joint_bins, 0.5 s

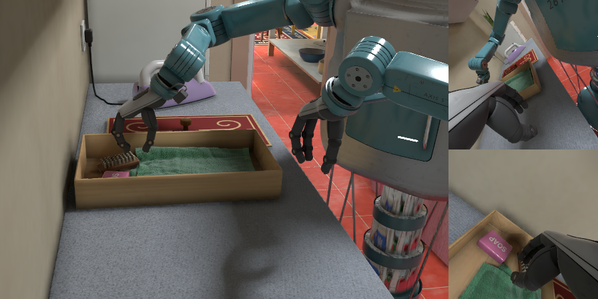R joints 46 68 -53 114 33 -86 89, 467 -418 933, 0 -1 -100, 68 -73 0, 27, tips 15 26 124, 21 67 125, 4 69 125. L joints 81 28 -77 105 98 -67 -32, 384 0 1022, 0 0 -100, 26 97 0, 37, tips 16 -21 124, 21 -72 125, 4 -72 125. Torso joints 344. Base. Camera 1105 478 1404, -66 -64 -40, -71 70 4

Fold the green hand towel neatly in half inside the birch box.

120 104 114 127 103 132 131 80 129 128 128 128 128 129 128 128 128 128 128 128 128 128 128 128 97 128 128 128 128 128 128 128 128 128 128 128 128 128
